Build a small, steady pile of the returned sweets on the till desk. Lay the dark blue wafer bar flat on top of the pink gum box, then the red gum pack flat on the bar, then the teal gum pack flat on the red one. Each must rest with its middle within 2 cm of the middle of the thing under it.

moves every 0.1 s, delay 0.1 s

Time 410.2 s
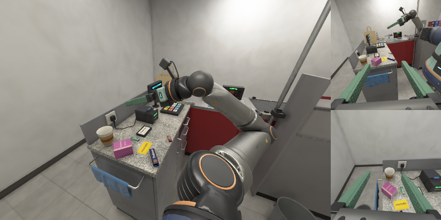C526 R473538349416536541546509588080e580560327 L405555246549517585587501450080e415589157

hold
R500504505
R499511512499502499500
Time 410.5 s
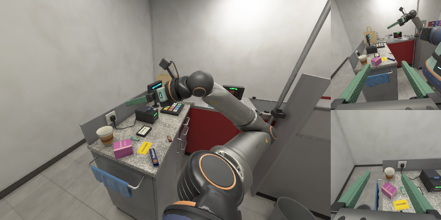C526 R473539350416536541546509588080e581560327 L405555246549517585587501450080e415589157

R500521520497504497500
R503530527495507494474
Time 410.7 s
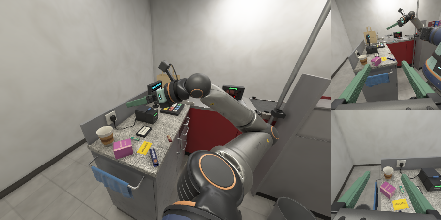C526 R473545355419540543550510586080e581560326 L405555246549517585587501450080e415589157

R505538530493510493500
R506542530492511492500
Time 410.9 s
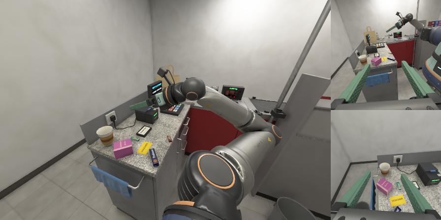C526 R474551360423545546555511583068e582558324 L405555246549517585587501450080e415589157

R506545527492512491500e498490505
R504547523492512491500e494491509
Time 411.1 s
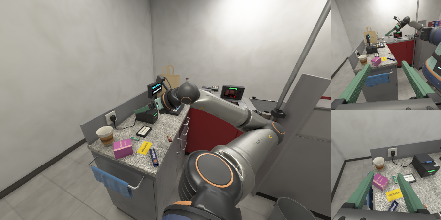C526 R475561366430553549563512577054e582556325 L405555246549517585587501450080e415589157

R503548516491513490500e491491514
R503548510491513490500
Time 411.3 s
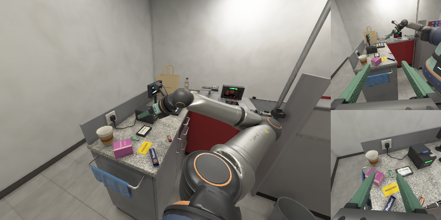C526 R476571370439561551571512570054e580553328 L405554246549517585587501450080e415589157

R503548502492513490500
R504546496492512491500
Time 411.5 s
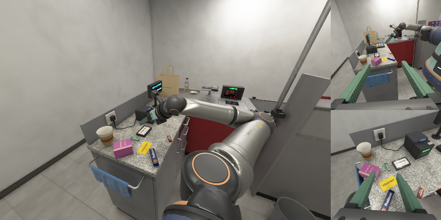C526 R477582371449568553578510562054e577552331 L405555246549517585587501450080e415589157

R505545491491512491500
R507545488491512490500
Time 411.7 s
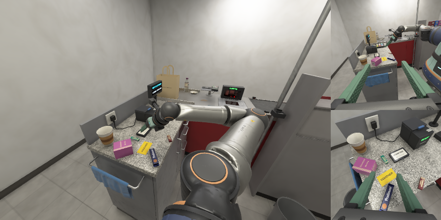C527 R477593368459575553584509553054e572551333 L403555246550517585586501449080e412590157

R510545485491512490500
R512544484491513491500
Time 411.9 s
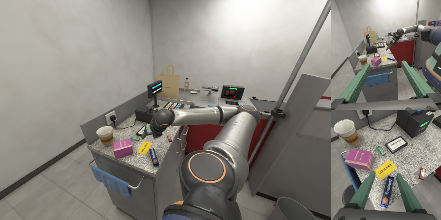C526 R480602366469581550589505546054e569549339 L405555246549517585587501450080e415589157

R512540486493511492500
R510535490494508494500
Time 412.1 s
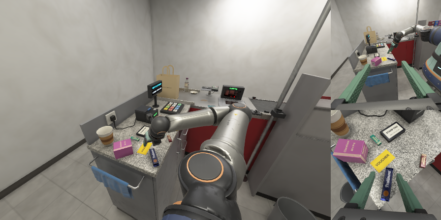C526 R482611363479585548593502537054e565550342 L405555246549517585587501450080e415589157

R507529494496505496500
R503522498
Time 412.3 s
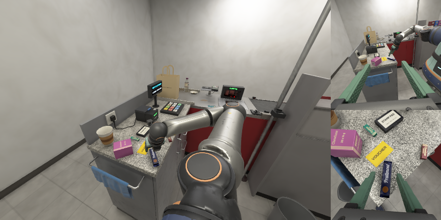C527 R483619361484587546595500532054e562551342 L403555246550517585586501449080e412590157

R500513500
hold
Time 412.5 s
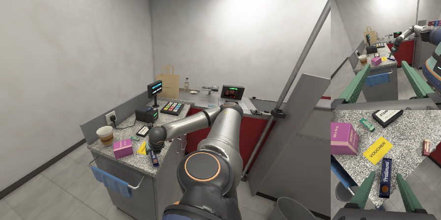C527 R483622361484587546595500532054e561551343 L403555246550517585586501449080e412590157

hold
R500500500
R500502500
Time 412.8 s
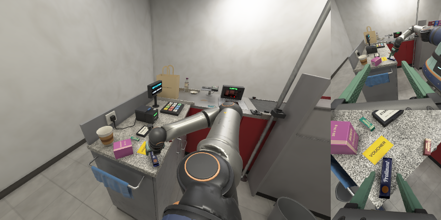C526 R484621362484587546594500533054e562550345 L405555246549517585587501450080e415589157

R500504501
R500505502499501500500
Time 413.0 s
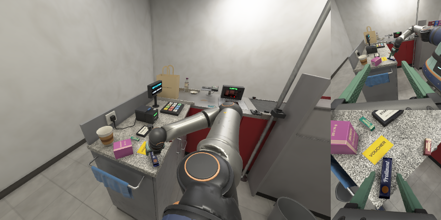C526 R484622362484587546594500533054e561550345 L405555246549517585587501450080e415589157

R500505502499501500497
R500505501
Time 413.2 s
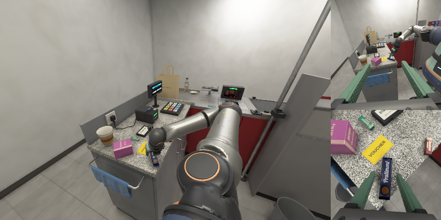C526 R484623362484588545595500533051e561550345 L405555246549517585587501450080e415589157

R500505501500500500497
R500505501
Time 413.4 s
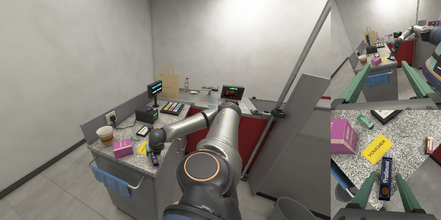C526 R484624362484588545595500533048e561550345 L405555246549517585587501450080e415589157

R500505501500500500497
R500505501
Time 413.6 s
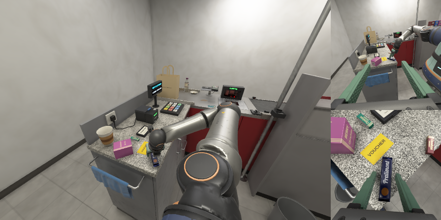C526 R484625363484588545595500533045e560550346 L405555246549517585587501450080e415589157

R500505500500500500497
R500505500
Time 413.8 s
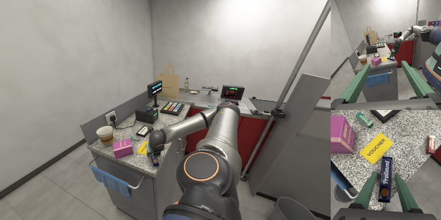C526 R484626363484588545595500533042e560550346 L405555246549517585587501450080e415589157

R500505500500500500497
R500505500
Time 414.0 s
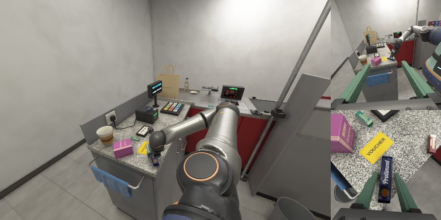C526 R484627363484588545595500533039e560550346 L405555246549517585587501450080e415589157

R500505500500500500497
R500504500
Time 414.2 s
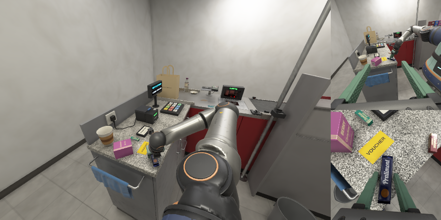C526 R484629363484588546595500533036e559551346 L405555246549517585587501450080e415589157

R500502500500500500497
hold
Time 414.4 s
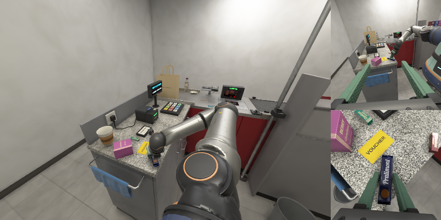C526 R484629363484588546595500533033e559551347 L405555246549517585587501450080e415589157

R500500500500500500497
hold
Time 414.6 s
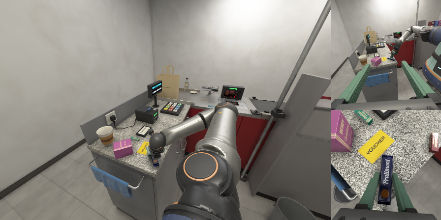C526 R484629363484588546595500533030e559551347 L405555246549517585587501450080e415589157

R500500500500500500497
hold
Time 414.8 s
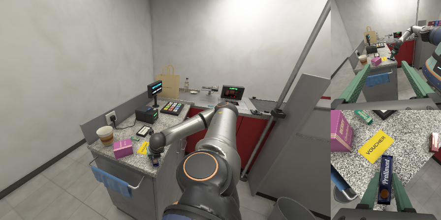C526 R484629363484588546595500533030e559551347 L405555246549517585587501450080e415589157

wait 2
R499491501e504503498
R497482501
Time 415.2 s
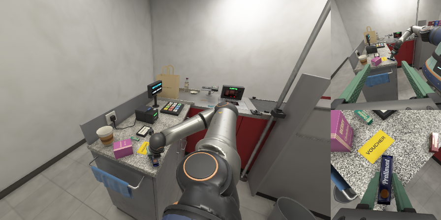C526 R484629363484588545595500533030e560551346 L405555246549517585587501450080e415589157

R489473502
R480469505500499500500
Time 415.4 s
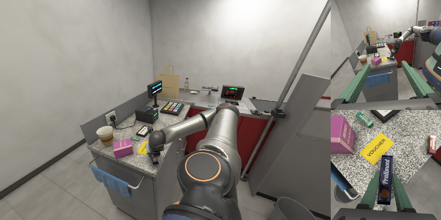C527 R482625362485588546595500531030e558553344 L403556246550517585586501449080e412590157

R468468508500498500500
R460472509500497500500
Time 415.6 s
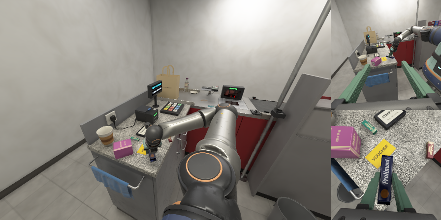C526 R478617364484588545594500533030e555553349 L405555246549517585587501450080e415589157

R455477510500497500500
R452482511500497500500
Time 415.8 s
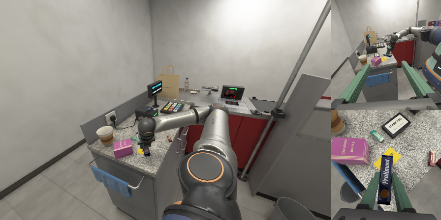C526 R468611366483588545593500536030e546555353 L405555246549517585587501450080e415589157

R451488511
R453493511501498500500
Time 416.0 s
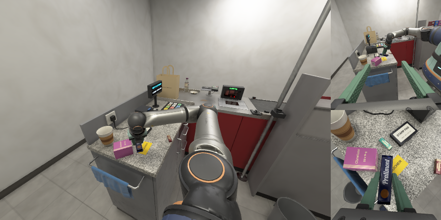C526 R458607369482588544593500537030e536557356 L405555246549517585587501450080e415589157

R458498510501498500500
R466503507501498501500
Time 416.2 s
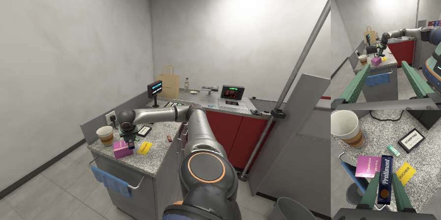C527 R445607371482588544593499538030e526559356 L403556246550517585586501449080e412590157

R476507505e479501501
R485510504
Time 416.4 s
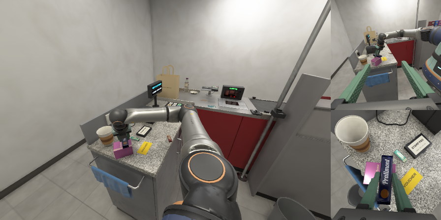C527 R440608372481588545592500539030e521560356 L403556246550517585586501449080e412590157

R493506502
hold
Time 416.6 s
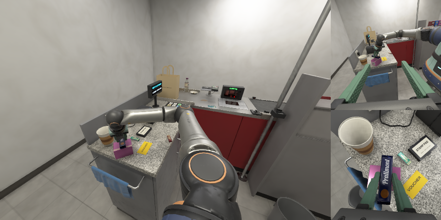C527 R438610373481587545592500539030e519560356 L403556246550517585586501449080e412590157

hold
hold
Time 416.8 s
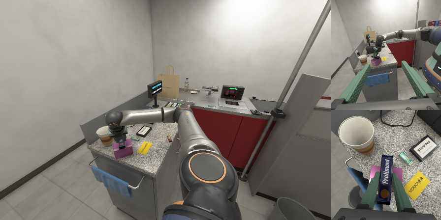C527 R437610373481587545592500539030e519560356 L403556246550517585586501449080e412590157

hold
R501501500
R501503500
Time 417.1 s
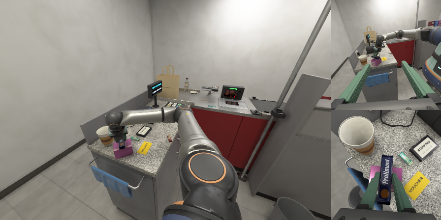C527 R438610373481587545592500539030e519560356 L403556246550517585586501449080e412590157

R501505500499500500500
R501505499
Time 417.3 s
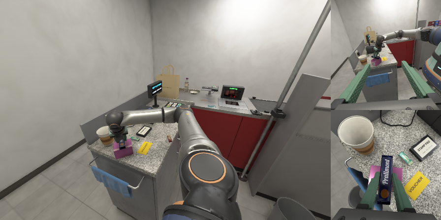C526 R439610373480587545592500540030e521559357 L405555246549517585587501450080e415589157

R501504499
R500504500
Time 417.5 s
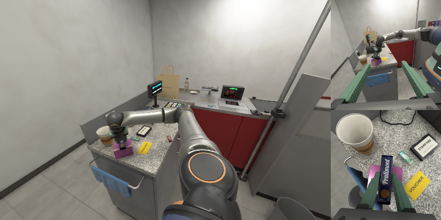C527 R438612373481588544592500539030e520560356 L403556246550517585586501449080e412590157

R500505500
R500504500
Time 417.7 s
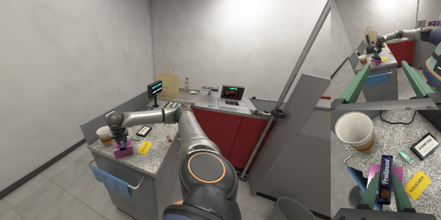C526 R439612373480588544592501540030e521560357 L405555246549517585587501450080e415589157

R500503500
R500500500
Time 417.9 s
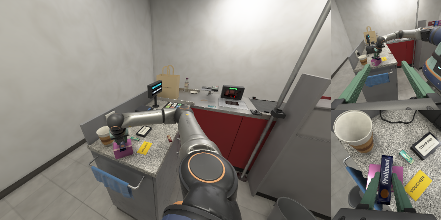C527 R438614373481588544592501539030e520561356 L403556246550517585586501449080e412590157

hold
hold
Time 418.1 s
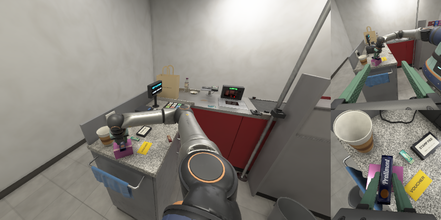C526 R439613373480588544592500540030e521560357 L405555246549517585587501450080e415589157

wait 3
R500500500500500500516
hold
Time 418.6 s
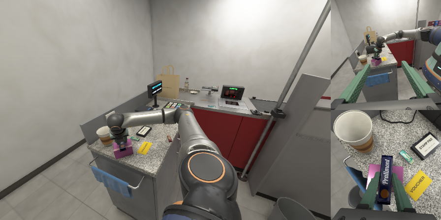C527 R438614373481588544592500539030e520561356 L403556246550517585586501449080e412590157

hold
hold
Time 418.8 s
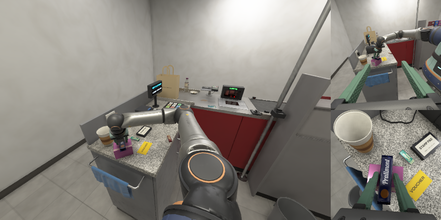C526 R439613373480588544592500540046e521560357 L405555246549517585587501450080e415589157

hold
hold
R504490500
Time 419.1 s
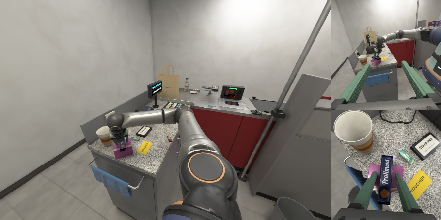C526 R439613373480588544592500540046e521560357 L405555246549517585587501450080e415589157

R510481502
R523478507500501500500
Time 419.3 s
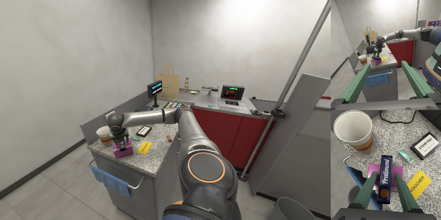C527 R439611373481588544592500539046e522559356 L403556246550517585586501449080e412590157

R535481513501502500500
R544488517501503500500
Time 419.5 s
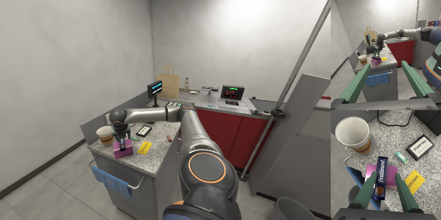C527 R447606376481587545593500538046e529558355 L403556246550517585586501449080e412590157

R548495520501504500500
R549501521502505500500
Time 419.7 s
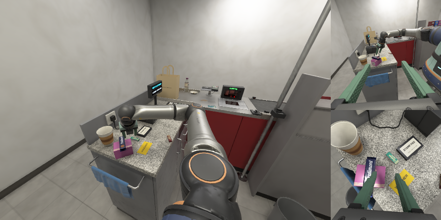C527 R455604378482587546593500536046e539556353 L403556246550517585586501449080e412590157

R550504521502505500500
R549507520502504500500
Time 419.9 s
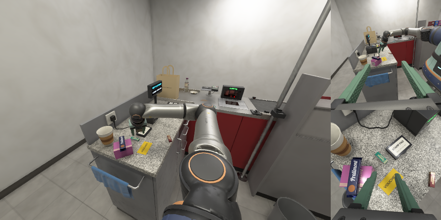C527 R466605383484586548595500532046e549555350 L403556246550517585586501449080e412590157

R549510521502505500500
R547512521501505500500e535496479
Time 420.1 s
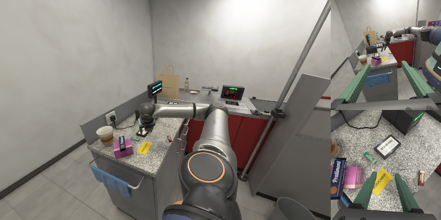C527 R477607387485586549596500529046e558553345 L403556246550517585586501449080e412590157

R546515521501505500500
R544518520502504500500
